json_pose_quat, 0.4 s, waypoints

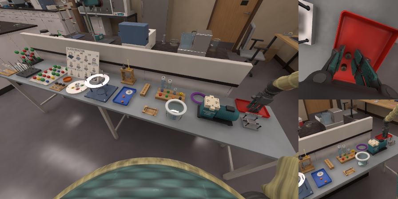R 675 -819 30, 0 0 -100, 95 -33 0, 30. Base. Head 0 46. Camera 131 -3 695, 70 0 -72, 0 -100 0
{"arm": {"position": [0.675, -0.819, 0.030], "rotation": [0.000, 0.814, 0.581, -0.002], "gripper": 0.030}, "base": [0.000, 0.000, 0.000], "head": [0.001, 0.801]}

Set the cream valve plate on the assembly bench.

{"arm": {"position": [0.674, -0.820, 0.046], "rotation": [-0.001, 0.813, 0.582, -0.002]}}
